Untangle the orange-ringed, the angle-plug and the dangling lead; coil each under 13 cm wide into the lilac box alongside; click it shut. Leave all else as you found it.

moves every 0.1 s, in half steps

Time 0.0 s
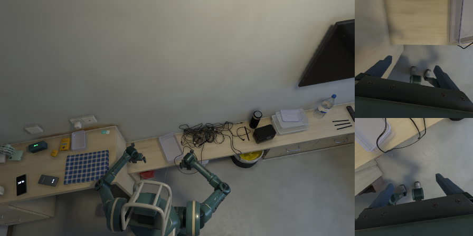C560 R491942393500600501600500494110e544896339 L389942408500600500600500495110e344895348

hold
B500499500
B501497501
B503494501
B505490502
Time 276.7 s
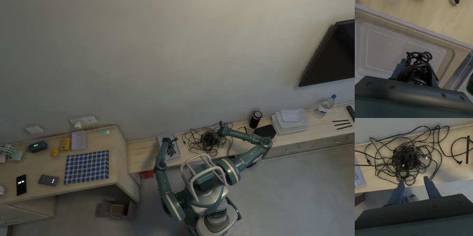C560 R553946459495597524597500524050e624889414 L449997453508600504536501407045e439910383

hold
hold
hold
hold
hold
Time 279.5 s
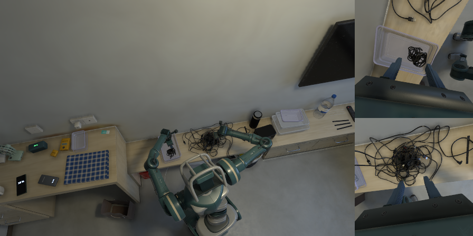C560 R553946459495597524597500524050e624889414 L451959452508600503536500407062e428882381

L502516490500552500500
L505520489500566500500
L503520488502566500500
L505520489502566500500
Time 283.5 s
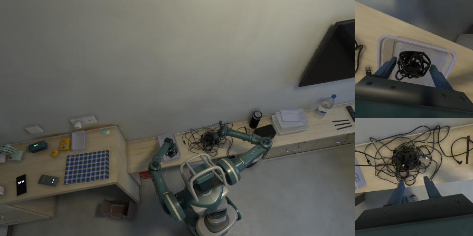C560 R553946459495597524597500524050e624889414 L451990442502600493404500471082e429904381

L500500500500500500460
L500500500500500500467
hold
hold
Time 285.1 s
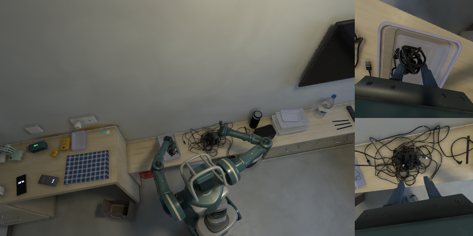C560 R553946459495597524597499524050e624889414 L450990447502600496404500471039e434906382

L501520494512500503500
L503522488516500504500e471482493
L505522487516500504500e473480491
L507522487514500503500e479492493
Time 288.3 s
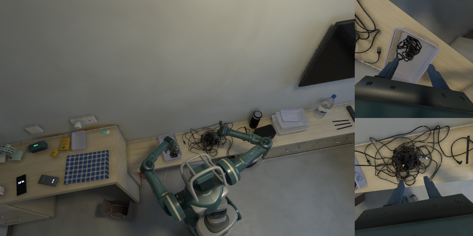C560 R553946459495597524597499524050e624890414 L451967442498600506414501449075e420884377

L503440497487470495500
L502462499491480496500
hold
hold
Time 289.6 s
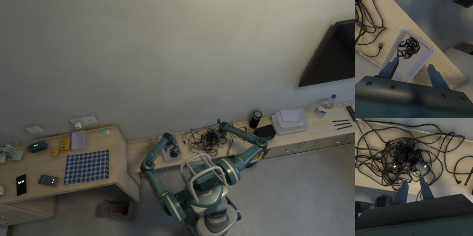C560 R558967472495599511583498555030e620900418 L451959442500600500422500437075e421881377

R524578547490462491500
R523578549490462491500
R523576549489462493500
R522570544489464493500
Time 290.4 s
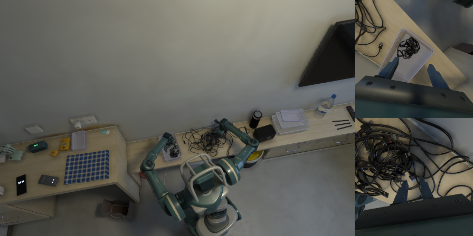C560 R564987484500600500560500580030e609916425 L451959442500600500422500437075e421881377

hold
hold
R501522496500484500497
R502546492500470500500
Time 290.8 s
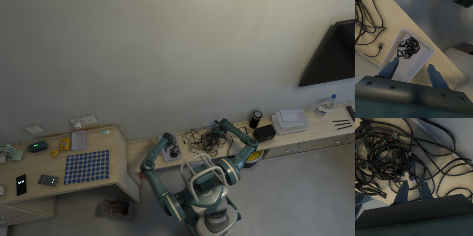C560 R565990484500600500554500584027e608917425 L451959442500600500422500437075e421881377

R500552490500474500500
R499542494500486500500
R500536498
R502532500
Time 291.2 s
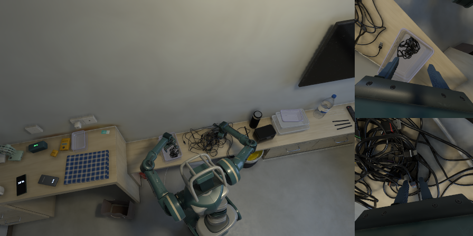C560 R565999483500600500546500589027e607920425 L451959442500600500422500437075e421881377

R500520500
hold
hold
hold
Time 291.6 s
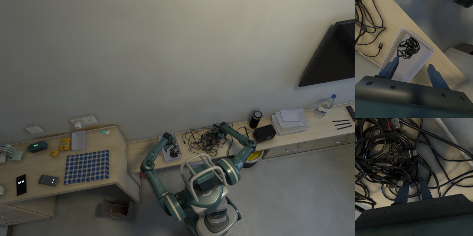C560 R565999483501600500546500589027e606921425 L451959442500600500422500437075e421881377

hold
hold
R500504500500500500473
hold
hold
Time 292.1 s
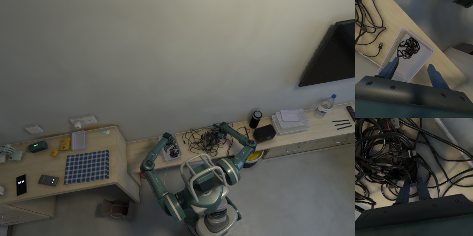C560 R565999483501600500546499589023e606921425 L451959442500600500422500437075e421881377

hold
hold
R501506496
hold
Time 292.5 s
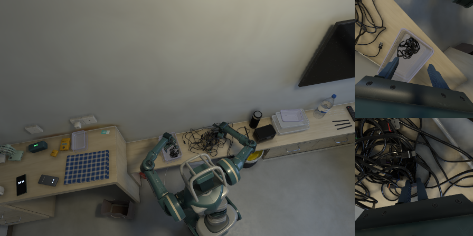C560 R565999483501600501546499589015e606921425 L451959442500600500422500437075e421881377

hold
R501492496
R501474496
R499450496e516468502
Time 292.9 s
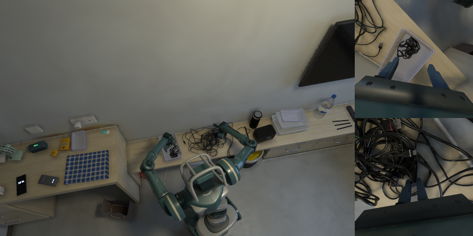C560 R565997483501600500546500589014e607920425 L451959442500600500422500437075e421881377

R495430495
R494418492
R492416490
R494416490
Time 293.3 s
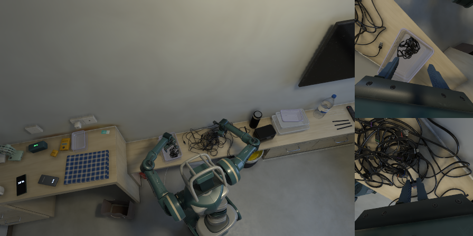C560 R563981481501600500546499589014e611912425 L451959442500600500422500437075e421881377

R494422492
R497450495
hold
hold
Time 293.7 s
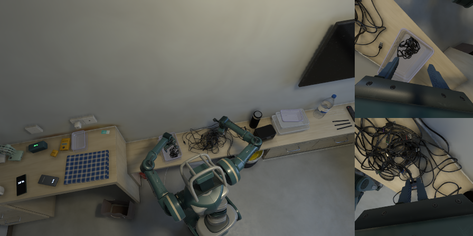C560 R563971480501600500546500589014e613908424 L451959442500600500422500437075e421881377

hold
R498500500
hold
L500500500500500498460
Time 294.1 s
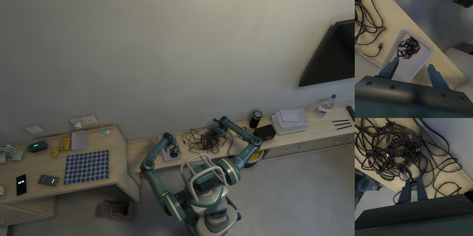C560 R563971480501600500546500589014e613909424 L451959442500600500422500437075e421881377

R496488499497520505500 L514498495500488492460
R493470496491546512500 L536494486500470482460
R489456493486564515500 L552490482500458475465e482492488
R487454493486570517500 L554488480498454473500
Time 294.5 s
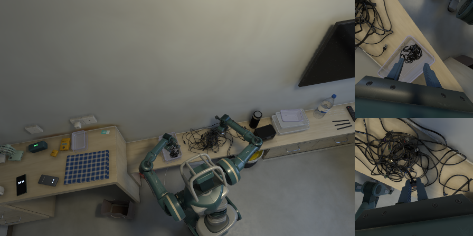C560 R561966479493600495568508573014e613907424 L457958440511599501435508425047e419880375

R487456495486570517500 L554488482498454473500
R489456495486568517500 L554488482498456473500
R488456497486570517500 L556488483498456473500
R486454497486570517500 L554488482498454473500
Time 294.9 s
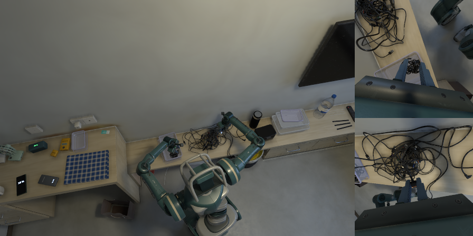C560 R559956478477597492592524530014e616903422 L469956436529595507465517408030e414879372

R486456497486568517500 L551488484498454473500
R488454497486570517500 L551486484499454471500
R488454499486568517500 L551486484500456473500
R488452499486568517500 L551486484500456473500
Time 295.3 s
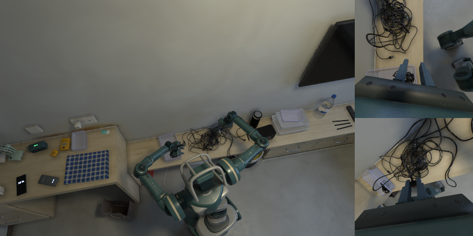C560 R556947477463593497591536480015e621896418 L480953432544588519500521402030e410878369

R488452499486566517500 L551488486498456473500
R488448499485566519500 L549488485498456473500
R486446499484550525500 L548488487498456473500e534432506
R484444496486528534500 L548488487498460475500e576394516
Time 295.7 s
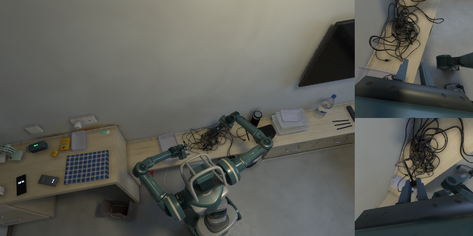C560 R553936477450587506567543440015e625886413 L490950429551579534534517408030e413869369

R480440497488516540500 L547488485498462475500e638364523
R480432497489514545500 L543486484498460475500e667378518
R478424497488516549500 L540484489500454473500e648420509
R478420497488516551500 L541486491500454473500e601464506
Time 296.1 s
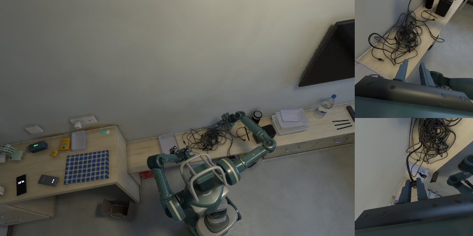C560 R549922476427568507544555429015e627880408 L500948426553569548562507422030e443845372

R478420497488516551500 L535488492499460477500e563486505
R480418499488516549500e511500478 L522492495499478487500e528496503
R482424500487514544500e513518479 L506498499
R486438499489510536500e512532486
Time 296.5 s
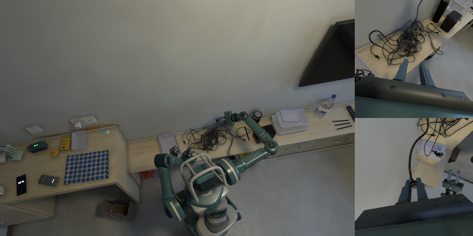C560 R545906476409540512516559421015e629879403 L504946425551564557575500434030e451843373

R488454497493508529500e511542488
R488458499494508525500e508542494
R490464500495506521500e505538495
Re502520499
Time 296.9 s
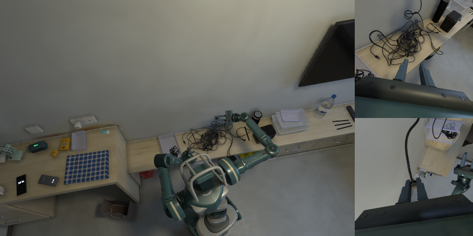C560 R543897476404522515500556417015e631887401 L504946425551564557575499434030e451844372

R498494500
hold
R500500500500500500500
hold
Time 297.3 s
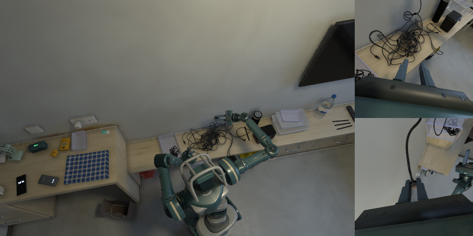C560 R543896476403521515499556417015e631888401 L504946425551564557575499434030e451844373

hold
R496474491502500507500 L509468506508502492530e469500492
R490446483503500513500 L515438514516504485500e433502486
R487432478503500515500 L519422517521506482500e418508482
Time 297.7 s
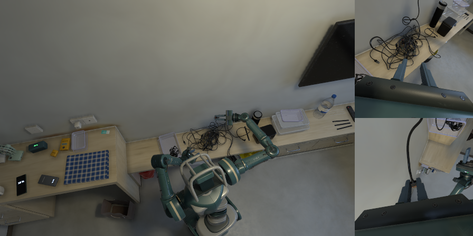C560 R542891474403516516497557418015e631889400 L506940426555558560574499433039e444844371

R488434481502500517500 L519422517519506482500e420516483
R489434479502500517500e501526496 L519422517519506482500e422524483
R489432479502500517500e500524500 L519422517519506480500e425532486
R489434479502500517500e500518502 L519422515519506480500e431540487
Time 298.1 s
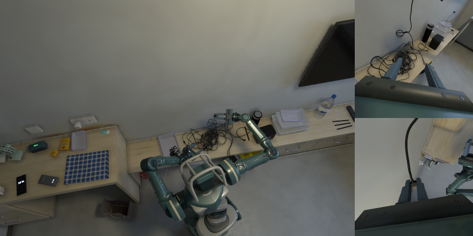C560 R539877469401505516490557419014e632894399 L510924430564542564571499430060e429848368

R489434479502500517500e497516503 L517426514519506482500e439542489
R489432479502500517500e497514505 L510452511513504489500e462530495
R488436481503500515500e496510507 L503482505e484514498
R493462488502500509500e497506505 Le498504501
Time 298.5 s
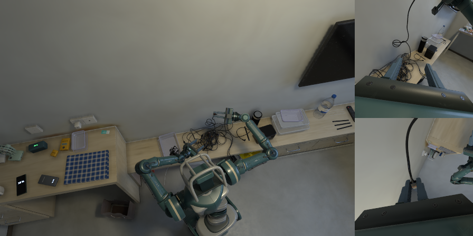C560 R537865465401494516484557419014e631896400 L512913432569531566569500428060e420853366

hold
hold
hold
hold
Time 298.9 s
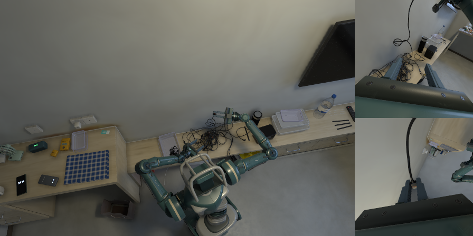C560 R537861464402492516482557420014e631897400 L512914432569530566569500428060e420854366

hold
hold
hold
hold
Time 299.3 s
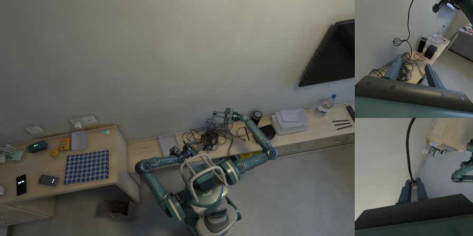C560 R537861464402492516482557420014e631897400 L512914432569530566569500428060e420854366

hold
hold
hold
hold
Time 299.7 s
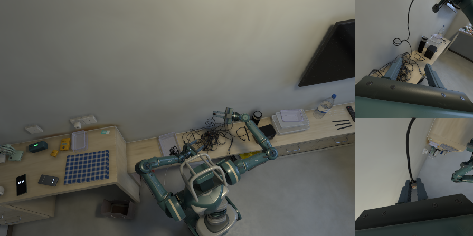C560 R537861464402492516482557420014e631897400 L512914432569530566569500428060e420854366

R500496498 L494498501500498500500
R494484492 L457488500503488497500
R487472487 L416476498507476496500
R482464481 L394468495510470494500
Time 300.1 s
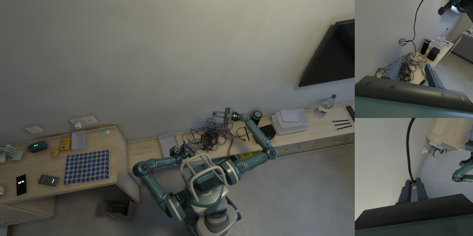C560 R536859463402492516483557420014e631896401 L504911432564528572575500434060e416852362

R484464482 L392466495510470492500e446490433
R486464482 L392468496510470492500e439508430
R485464484 L394466497510470494500
R483464484 L394464495510468494500
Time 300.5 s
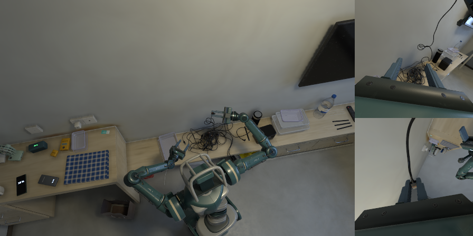C560 R532851459402492516483557420014e630894403 L481904431548519586587500451060e404853347

R485466484 L395462493511466497500e458510428
R490478489 L395460491513464497500e457522430
L396456489513464497500e456532428
L396456489513464497500e464530429
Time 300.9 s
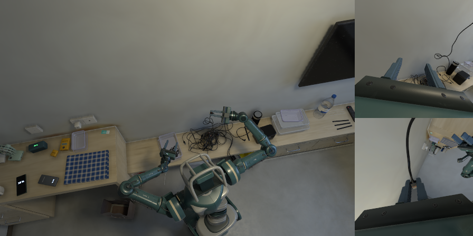C560 R530846457402492516482557420014e629893405 L461897429528511595596501472060e394857332

L394456489511462498500e471530433
L394456487513462499500e478528439
L400458486513464499500
L434474490509476498500
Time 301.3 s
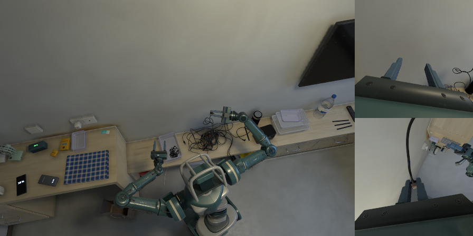C560 R530846457402492516482557420014e629893405 L437887426499501600600500501060e389862318

L476490496
hold
hold
hold
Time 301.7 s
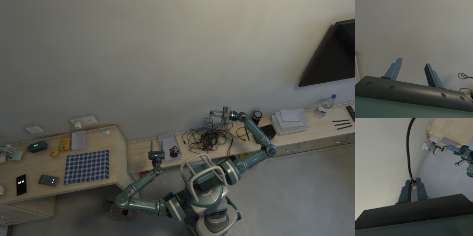C560 R530846457402492516482557420014e629893405 L434885425495500600600500505060e389863317

hold
hold
R495498503
R487496513501502502500
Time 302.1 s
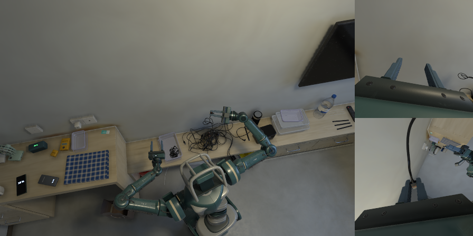C560 R530846457402492516482557420014e629893405 L434885425495500600600500505060e389863317

R474494523501504502500
R461492532501504504500
R449488539501506504500
R438488545502506507500
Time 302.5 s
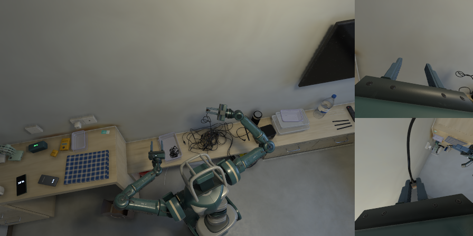C560 R522844464402489518479557421014e625889412 L434885425495500600600500505060e389862317

R427486546502508507500
R415486545502508507500
R406484541502506507500
R396482537504504507500
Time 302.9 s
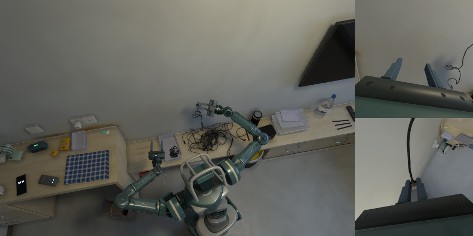C560 R508842472404485522473558423014e615883424 L434885425495500600600500505060e389862317

R388482529504504509500e420482567
R378482518504502509500e408486566
R373484506502500509500e402480559
R372484492504496509500e402480548
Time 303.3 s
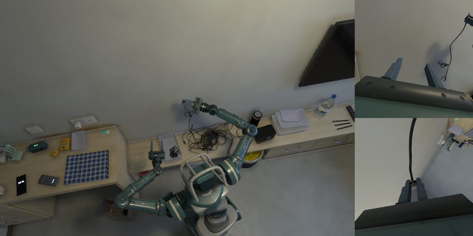C560 R480838477405478523468558425014e596879438 L434885425495500600600500505060e389863317

R368484476504494509500e396476541 L500498500
R367488462504490509500
R369488446504486509500
R379494438502484509500e406448506
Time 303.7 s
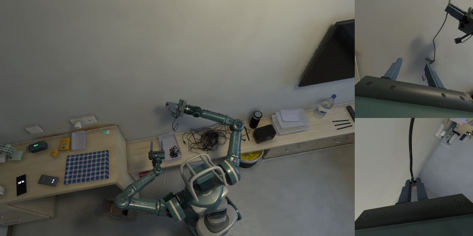C560 R452835470405471515470558424014e574875445 L434885425495500600600500505060e389863317

R395496431502484509500e422432491
R408498422502482507500e425438486
R413504426501482506500e425458486
R425504426501482506500e431472487
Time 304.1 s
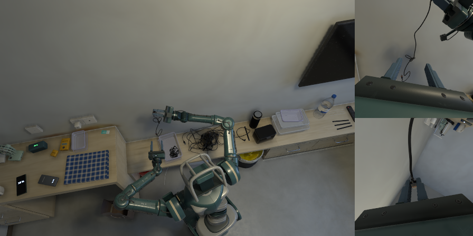C560 R432835455406466503477557421014e557863443 L434885425495500600600500505060e389862317

R439506430501482504500e439482487
R453506439501486504500e451488488
R463506450501488502500e461494491
R475504465500492502500e472498495
